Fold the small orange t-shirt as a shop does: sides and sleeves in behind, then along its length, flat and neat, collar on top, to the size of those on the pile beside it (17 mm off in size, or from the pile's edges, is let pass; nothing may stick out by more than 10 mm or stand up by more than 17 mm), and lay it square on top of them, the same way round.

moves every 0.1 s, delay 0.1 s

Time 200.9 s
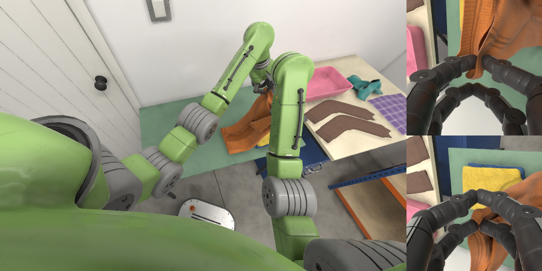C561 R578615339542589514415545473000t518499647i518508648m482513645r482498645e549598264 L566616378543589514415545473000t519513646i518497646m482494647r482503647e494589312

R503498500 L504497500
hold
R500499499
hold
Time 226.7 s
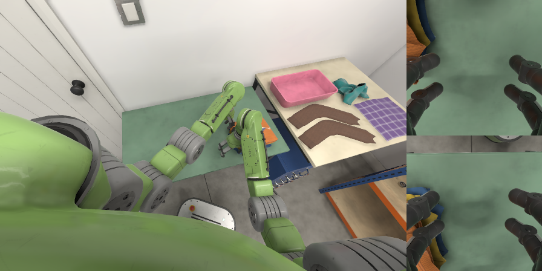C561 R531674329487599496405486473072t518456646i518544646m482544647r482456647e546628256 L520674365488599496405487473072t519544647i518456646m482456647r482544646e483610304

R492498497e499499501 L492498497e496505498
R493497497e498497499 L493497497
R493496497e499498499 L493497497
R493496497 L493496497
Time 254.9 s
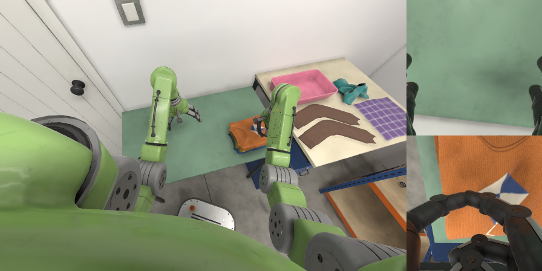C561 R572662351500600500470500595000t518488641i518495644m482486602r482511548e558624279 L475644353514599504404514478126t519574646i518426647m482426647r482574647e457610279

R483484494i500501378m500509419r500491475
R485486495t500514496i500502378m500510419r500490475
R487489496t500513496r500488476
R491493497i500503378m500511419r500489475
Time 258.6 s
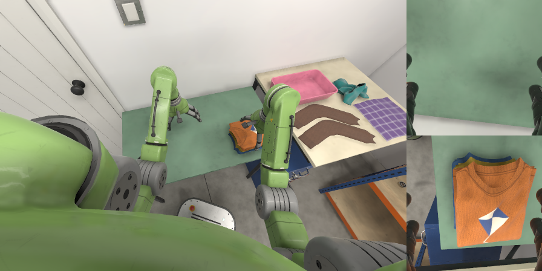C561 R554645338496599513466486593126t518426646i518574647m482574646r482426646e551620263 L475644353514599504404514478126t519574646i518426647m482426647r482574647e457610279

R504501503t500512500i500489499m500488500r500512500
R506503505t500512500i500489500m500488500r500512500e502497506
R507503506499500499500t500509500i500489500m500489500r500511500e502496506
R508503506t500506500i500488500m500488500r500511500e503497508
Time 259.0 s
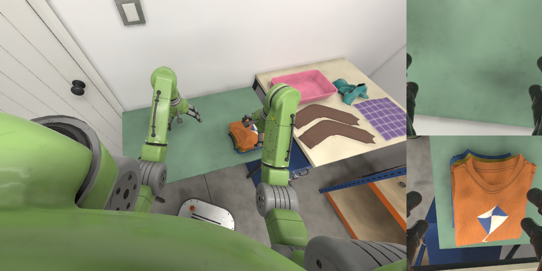C561 R556647341496599512466487593105t518440646i518561647m482560647r482440647e552620265 L475645353514599504404514478126t519574646i518426647m482426647r482574647e457611279

R509504507t500505500i500488500m500488500r500511500e503497507
R509503508500501500500t500505500i500488500m500488500r500511500e504495507 Le500501501
R510504508499501500500t500506500i500488500m500488500r500512500
R510505509t500508500i500488500m500488500r500512500
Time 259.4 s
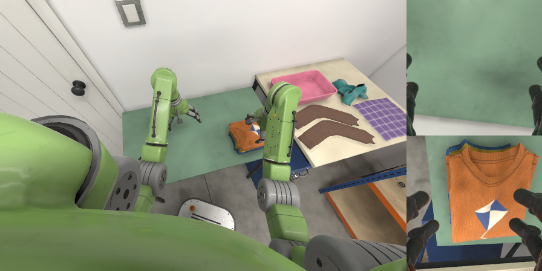C561 R560649345496599511467489594083t518447647i518546647m482545647r482453647e553619268 L475645353514599504404514478126t519574646i518426647m482426647r482574647e457611279

R510506510499500499500t500509500i500488500m500488500r500512500
R511506510499501499500t500509500i500488500m500489500r500512500
R511506510t500509500i500495500m500495500r500505500
R512506510499501500500t500509500i500495500m500496500r500505500
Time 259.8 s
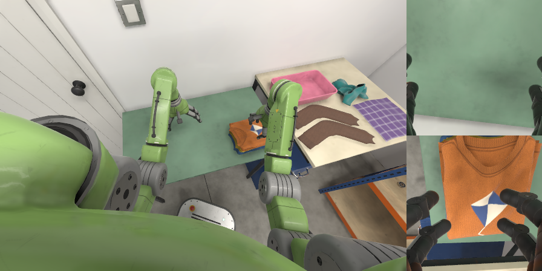C561 R565652349497600509468491594059t518458647i518533647m482532647r482466647e555618273 L475645353514599504404514478126t519574646i518426647m482426647r482574647e457611279

R511506510t500512500r500504500
R511507510499501499500t500503500i500493499m500493499r500508499
R510508510t500511498i500480495m500480495r500521495
R509508510499500499500t500503500i500501500m500501500r500499500
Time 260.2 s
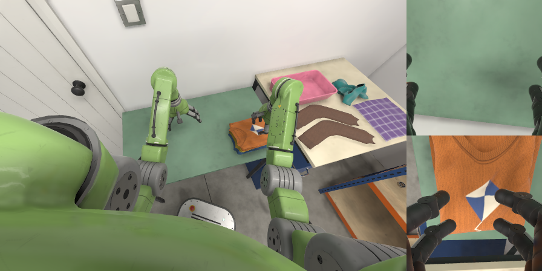C561 R570656354498600507469493595040t518468646i518524645m482524645r482476646e557617278 L475645353514599504404514478126t519574646i518426647m482426647r482574647e457611279

R509507509499501499500i500506501m500506501r500494501
R509507508499501499500
R508508507499501499500
R506508506499500500500
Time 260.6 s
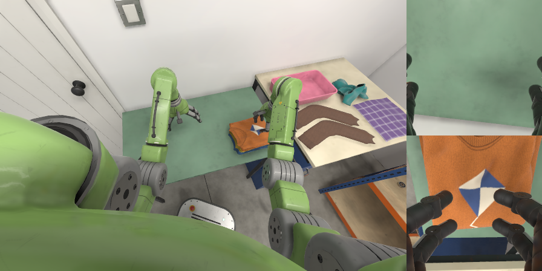C561 R574660358499600504470496595043t518470647i518529646m482529646r482471646e559616283 L475645353514599504404514478126t519574646i518426647m482426647r482574647e457611279

R506508506499500500500
R505508506
R505509505499501499500
R504509505
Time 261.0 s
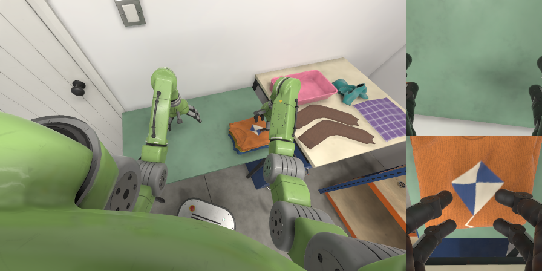C561 R576664361499600501470498595044t518470647i518530646m482530646r482471646e560615286 L475645353514599504404514478126t519574646i518426647m482426647r482574647e457611279

R504508505
R503507503500500499500
R502508502
R501508501499500500500
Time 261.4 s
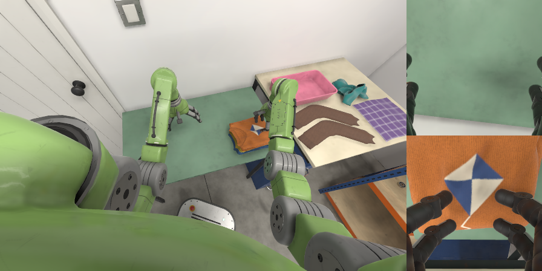C561 R577668363500600501470499596044t518470647i518530646m482530646r482471646e561615288 L475645353514599504404514478126t519574646i518426647m482426647r482574647e457611279

R501508500
R500508499
R500508499
R500508498
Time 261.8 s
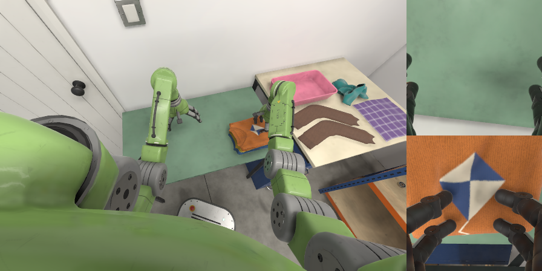C561 R578672364500600500470500596044t518470647i518530646m482530646r482471646e561615288 L475645353514599504404514478126t519574646i518426647m482426647r482574647e457611279

R500507499
R500507499
R500507499
R500506499
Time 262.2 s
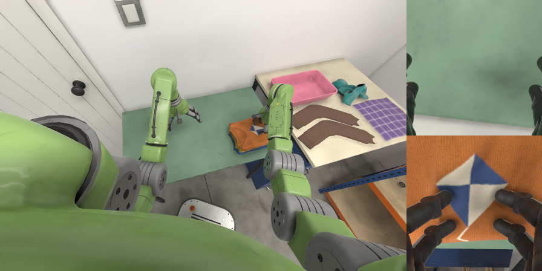C561 R578675364500600500470500595044t518470647i518530646m482530646r482471646e561616288 L475645353514599504404514478126t519574646i518426647m482426647r482574647e457611279

R500505499
R500505498
R500504498
R500504499
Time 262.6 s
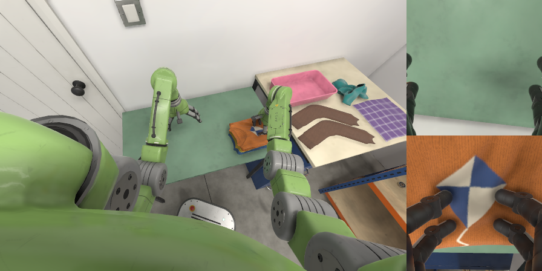C561 R578678364500600500470500596043t518470647i518530646m482530646r482471646e561616288 L475645353514599504404514478126t519574646i518426647m482426647r482574647e457611279

R500503499
R499500499
R499497499r500499500
R500495499
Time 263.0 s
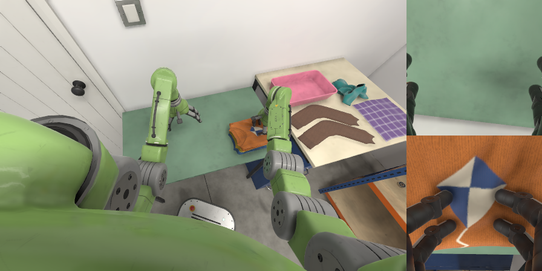C561 R578678364500600500470500596043t518470646i518530646m482530646r482470646e561616289 L475645353514599504404514478126t519574646i518426647m482426647r482574647e457611279

R500493499
R500491498
R499490498
R499490499
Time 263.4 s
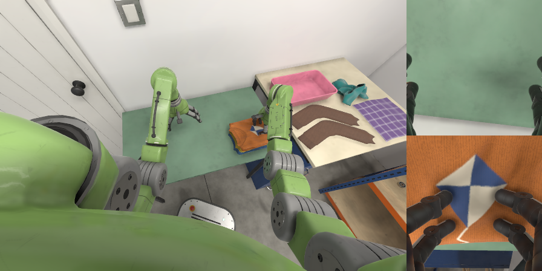C561 R577674364500600500470500596044t518470647i518530646m482530646r482470646e561616288 L475645353514599504404514478126t519574646i518426647m482426647r482574647e457611279

R499490499
R498490498
R496491499
R492492499
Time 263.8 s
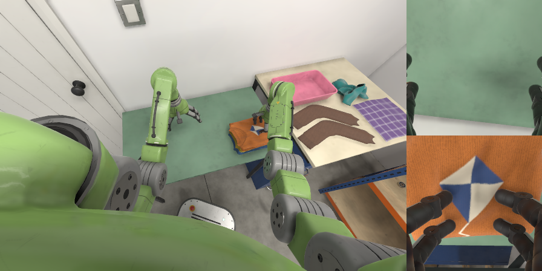C561 R576671364500600500470500596044t518470647i518530646m482530646r482470646e560615288 L475645353514599504404514478126t519574646i518426647m482426647r482574647e457611279

R487492499
R484495499
R484499498
R485502498
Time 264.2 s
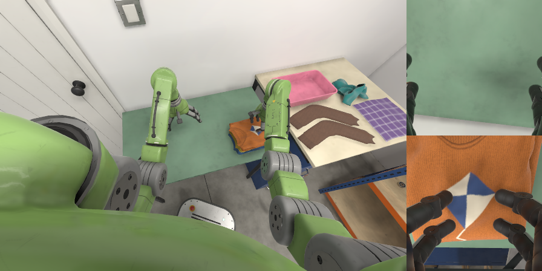C561 R570669363500600500470500595044t518470647i518530646m482530646r482470646e558616288 L475645353514599504404514478126t519574646i518426647m482426647r482574647e457611279

R487505499
R491507499
R495507498
R498507498
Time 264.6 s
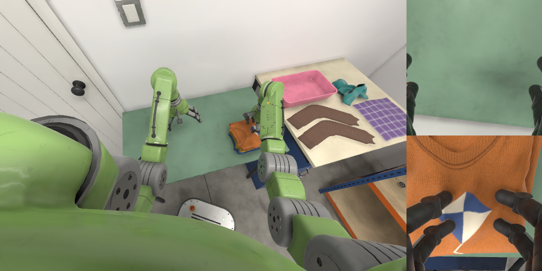C561 R566672363500600500470500596044t518470647i518530646m482530646r482470646e556617287 L475645353514599504404514478126t519574646i518426647m482426647r482574647e457611279

R499508498
R499509499
R499508499
R500507499
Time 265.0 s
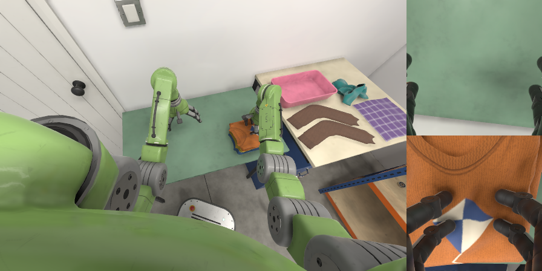C561 R566676363500600500470500595044t518470647i518530646m482530646r482470646e555618287 L475645353514599504404514478126t519574646i518426647m482426647r482574647e457611279

R500507499
R500506499
R500505499
R500503498
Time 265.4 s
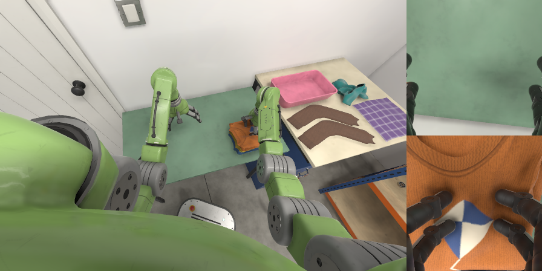C561 R566678363500600500470500596044t518470647i518530646m482530646r482470646e556618287 L475645353514599504404514478126t519574646i518426647m482426647r482574647e457611279

Rr500501500
hold
hold
R500499499
R500496499
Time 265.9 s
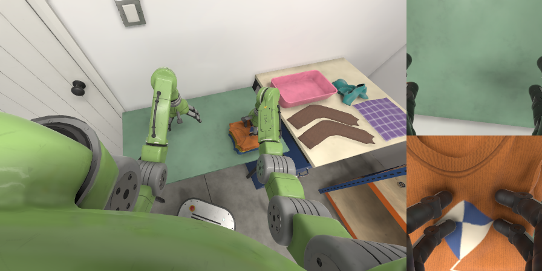C561 R566678363500600500470500596044t518470647i518530646m482530646r482470646e556619287 L475645353514599504404514478126t519574646i518426647m482426647r482574647e457611279

R500494498i500501501r500500501
R500493498
R500491499
R500490499i500499500
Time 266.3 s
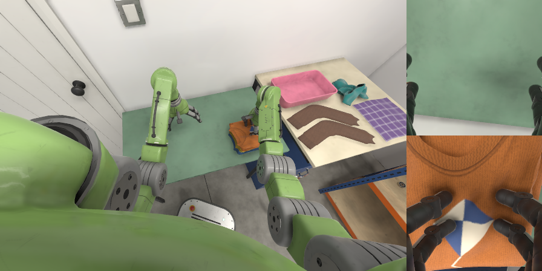C561 R566675363500600500470500595045t518470647i518531647m482530646r482470647e555618287 L475645353514599504404514478126t519574646i518426647m482426647r482574647e457611279

R500490498r500500499
R500490498
R499490498
R498491496
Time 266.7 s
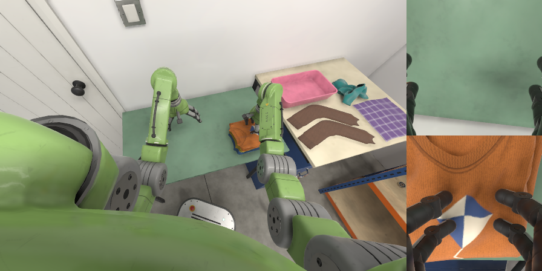C561 R565671363500600500470500596044t518470647i518530647m482530646r482470646e555617286 L475645353514599504404514478126t519574646i518426647m482426647r482574647e457611279

R496492490501500500500
R493493484
R491494481501500500500
R491495480502500501500
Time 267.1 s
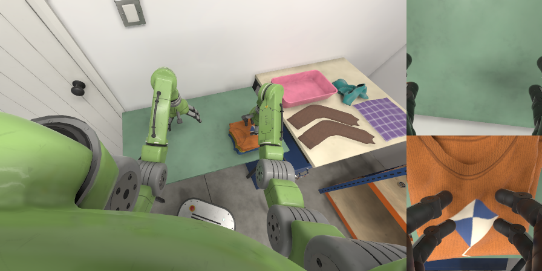C561 R563668357500600502470498595044t518470647i518530647m482530646r482470646e554621281 L475645353514599504404514478126t519574646i518426647m482426647r482574647e457611279

R491499479
R492503480
R492506482501500500500
R494508485
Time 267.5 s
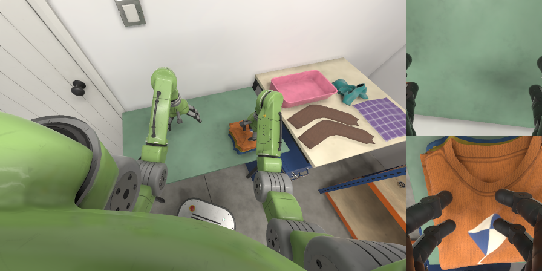C561 R559669349499600504470496595044t518470647i518530647m482530646r482470646e552625272 L475645353514599504404514478126t519574646i518426647m482426647r482574647e457611279

R496508490501500501500
R498508494
R499509497
R500510498
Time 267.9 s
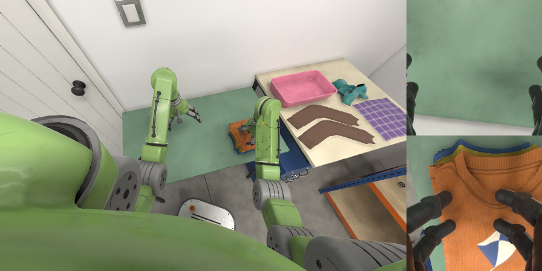C561 R558673347498600505470495595044t518470647i518530647m482530646r482470646e552628268 L475645353514599504404514478126t519574646i518426647m482426647r482574647e457611279

R500508499
R500508499
R500507498
R500507499
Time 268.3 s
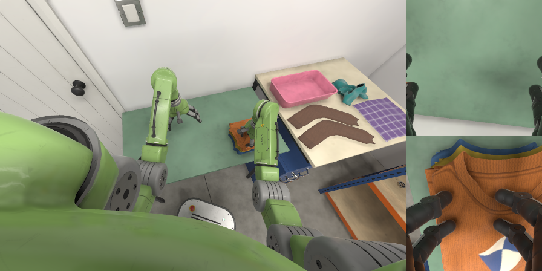C561 R558677346498600505470495595044t518470647i518530647m482530646r482470646e552629268 L475645353514599504404514478126t519574646i518426647m482426647r482574647e457611279

R500506499
R500504499
R499502499
R498502498r500499501
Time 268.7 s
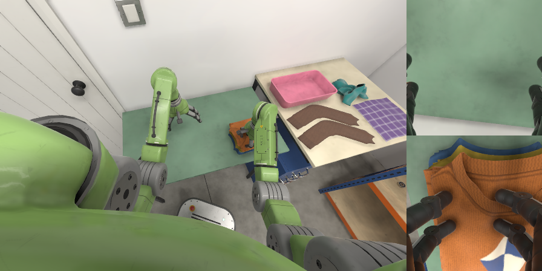C561 R558679347499600505470495595044t518470647i518530647m482530646r482470646e552630268 L475645353514599504404514478126t519574646i518426647m482426647r482574647e457611279

R497501498
R496501497
R495502497
R495501497
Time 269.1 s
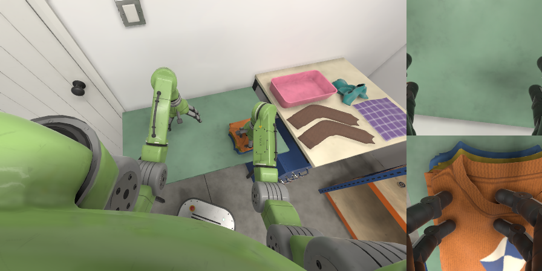C561 R556679346499600505470495595044t518470647i518530647m482530646r482470646e551630267 L475645353514599504404514478126t519574646i518426647m482426647r482574647e457611279

R496501497
R497501497
R497498498t501499500
R498495498
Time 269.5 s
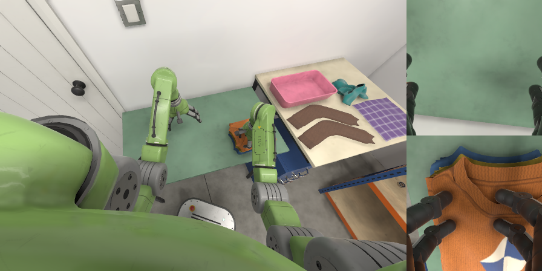C561 R555678346499600505470495595044t518470647i518530647m482530646r482470647e551630267 L475645353514599504404514478126t519574646i518426647m482426647r482574647e457611279

R499490499
R500487499
R500485499
R500486499t499501500
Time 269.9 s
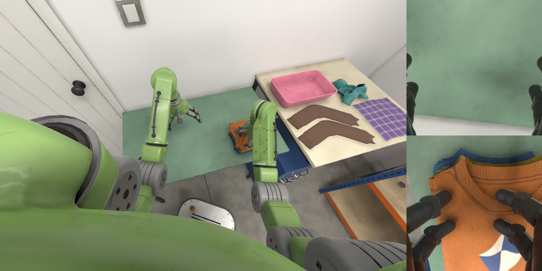C561 R555674346498600505470495595044t519469647i518530647m482530646r482470647e551629267 L475645353514599504404514478126t519574646i518426647m482426647r482574647e457611279

R500488499
R501491499
hold
R500498499
